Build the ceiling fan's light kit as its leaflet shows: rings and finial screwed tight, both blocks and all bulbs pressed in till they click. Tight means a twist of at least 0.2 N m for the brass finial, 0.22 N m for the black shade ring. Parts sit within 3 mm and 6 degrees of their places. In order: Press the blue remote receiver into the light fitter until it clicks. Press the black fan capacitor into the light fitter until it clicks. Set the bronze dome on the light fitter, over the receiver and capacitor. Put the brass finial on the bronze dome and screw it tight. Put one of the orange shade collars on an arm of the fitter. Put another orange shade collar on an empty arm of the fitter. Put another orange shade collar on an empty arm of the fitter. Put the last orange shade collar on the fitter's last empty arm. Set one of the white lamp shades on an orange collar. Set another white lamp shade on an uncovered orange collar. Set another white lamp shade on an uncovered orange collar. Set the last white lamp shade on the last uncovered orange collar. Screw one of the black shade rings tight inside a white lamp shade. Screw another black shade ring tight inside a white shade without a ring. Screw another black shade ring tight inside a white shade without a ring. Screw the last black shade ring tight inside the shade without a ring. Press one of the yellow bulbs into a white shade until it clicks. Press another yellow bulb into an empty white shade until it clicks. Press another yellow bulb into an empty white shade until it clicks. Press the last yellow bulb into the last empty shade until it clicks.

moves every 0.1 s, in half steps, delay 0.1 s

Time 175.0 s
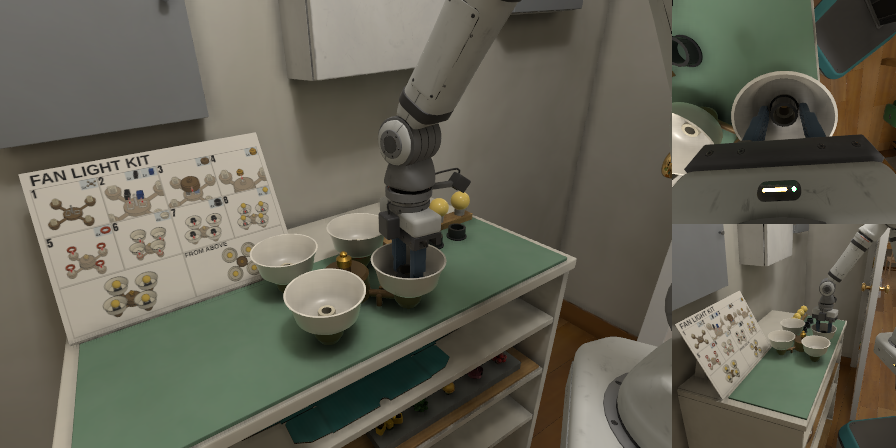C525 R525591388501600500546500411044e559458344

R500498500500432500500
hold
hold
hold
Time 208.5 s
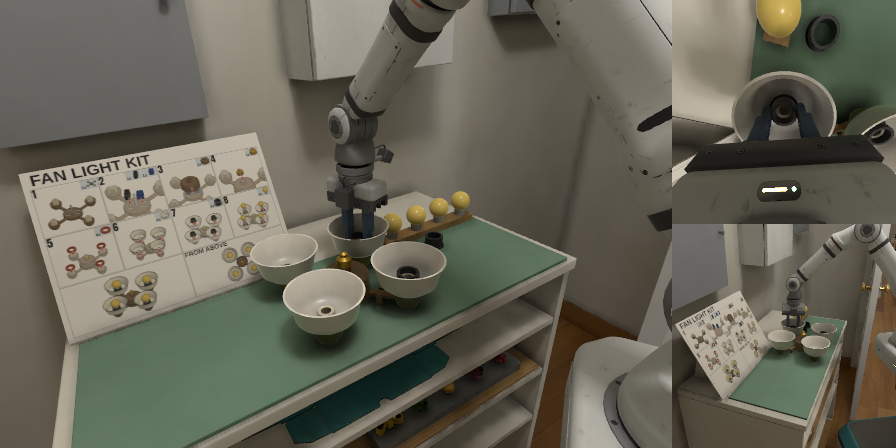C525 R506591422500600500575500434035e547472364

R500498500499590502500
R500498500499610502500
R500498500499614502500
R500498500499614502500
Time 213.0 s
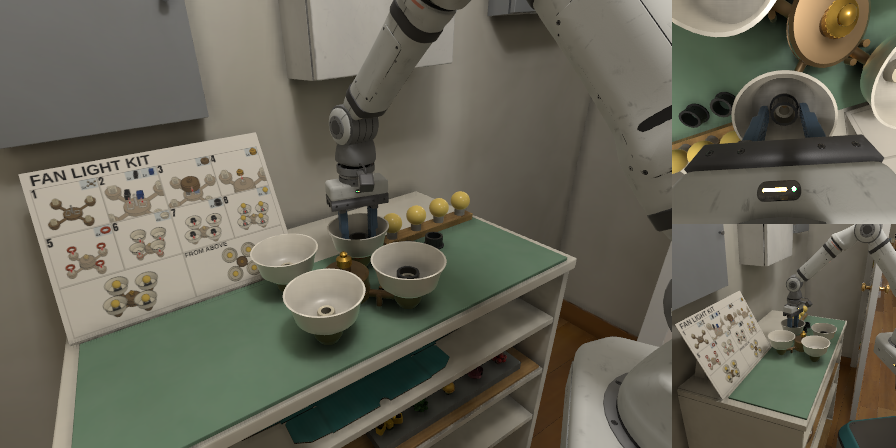C525 R507591422500600500406500465044e547472364

R500498500501390498500
R498500499500390500500
R500500500500388500500
R500500500502388501500
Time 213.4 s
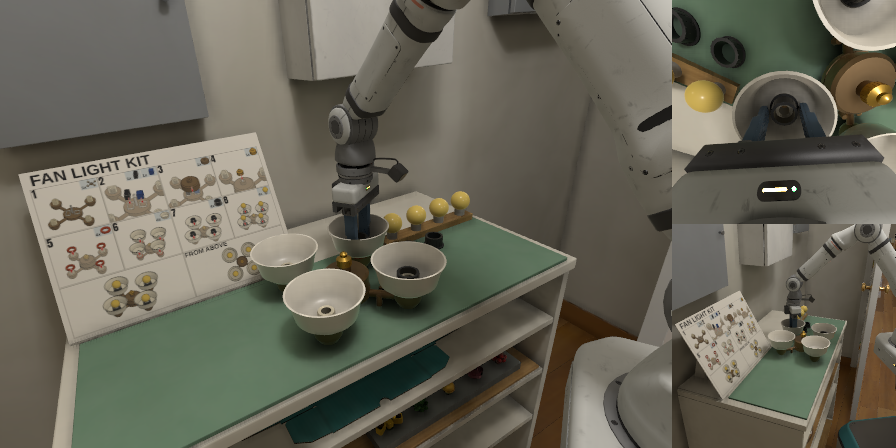C525 R506591422500600500462500407044e547472364

R500500500502396501500
R501500498501434498500
R500500500501476498500
R500498500500496500500
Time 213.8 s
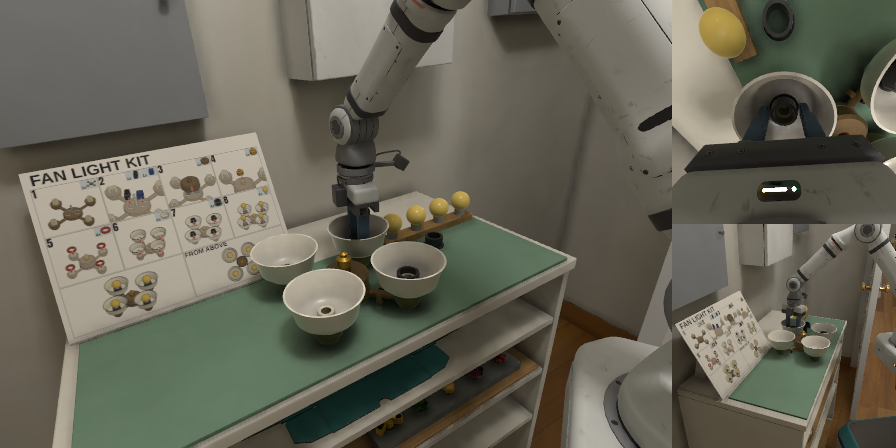C525 R506591422500600501531501405044e547472364

hold
hold
R500500500500500500460
R500500500500500500460
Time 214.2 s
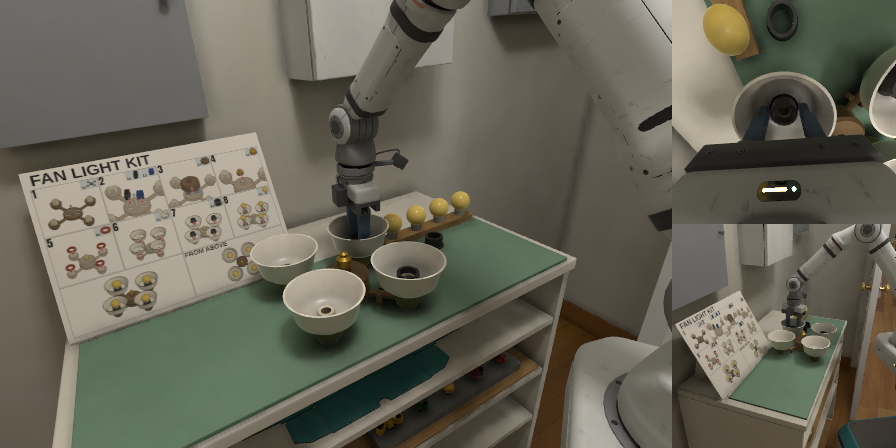C525 R506591422500600501532500405044e547472364

R500500500500500500460
R500500500500500500464
R500500500500508500500
R500500500500550500500
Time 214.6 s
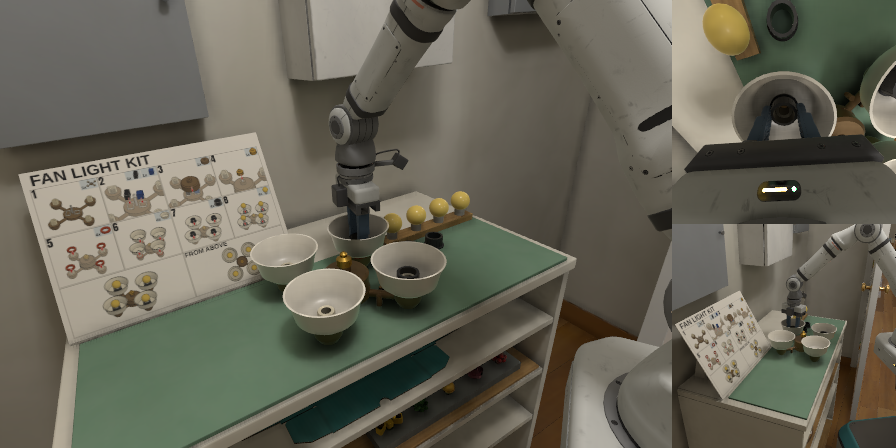C525 R506591422500600501533500405035e547472364

R500500500500592500500
R500500500499612502500
R500500500499616502500
R500500500499618502500
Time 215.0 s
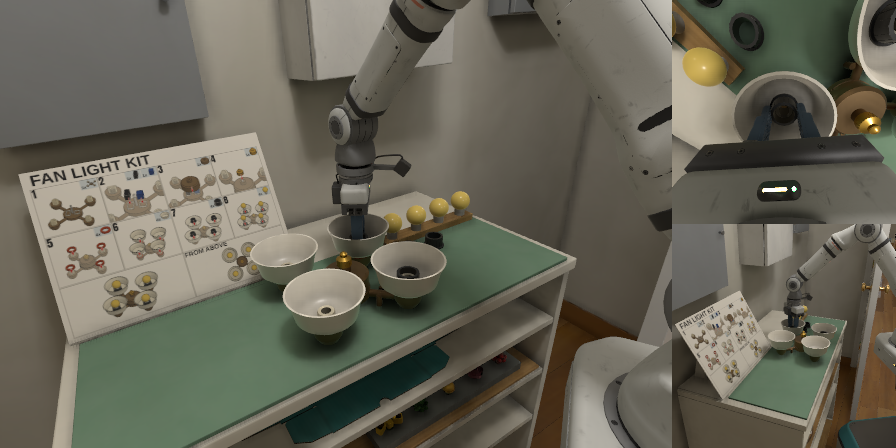C525 R506591422500600501476501403035e547472364

R500500500499618502500
R500500500499618502500
R500500500499616502500
R500500500499616502500
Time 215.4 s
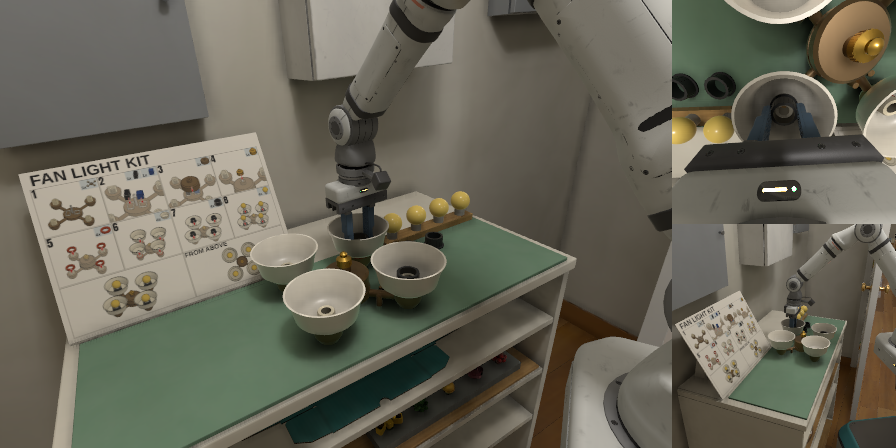C525 R506591422500600501410501456035e547472363

R500500500498618504500
R502500501498618504500
R502500501498618504500
R502500501499618502500
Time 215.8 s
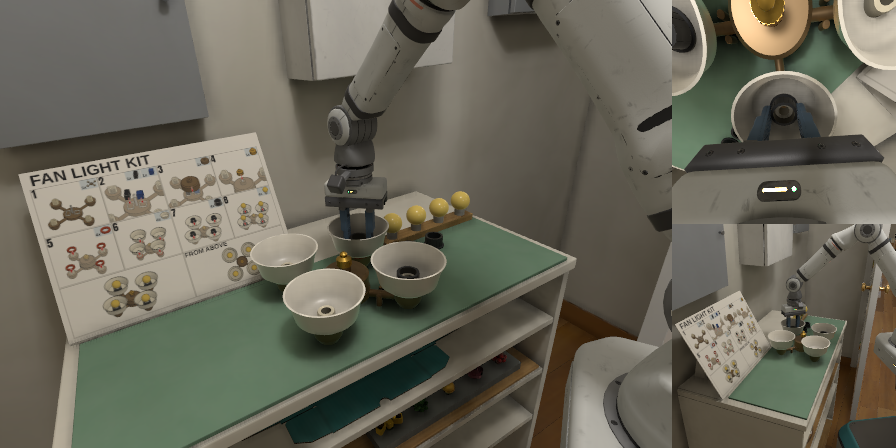C525 R506591422501600501409500541035e547472364

R502500501501616503500
R502500501501616503500
R502500501501618503500
R502500501501618503500
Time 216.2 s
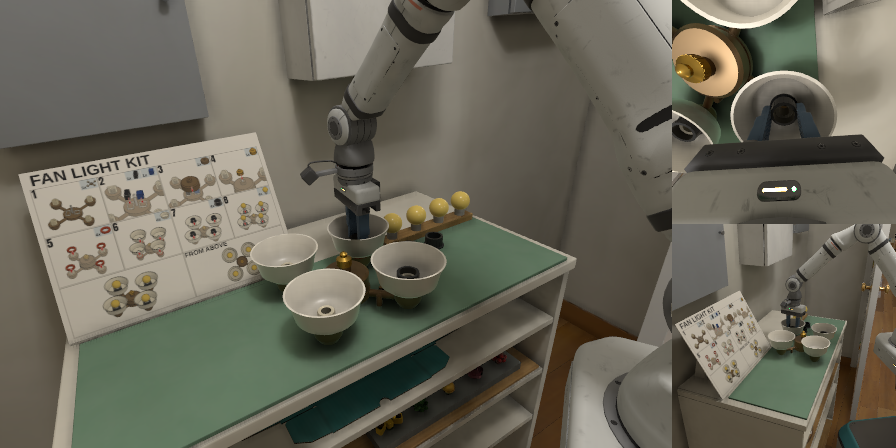C525 R506591422501600500472500596035e547472364

R502500501501610503500
R502500501502568501500
R503500499502526501500
hold
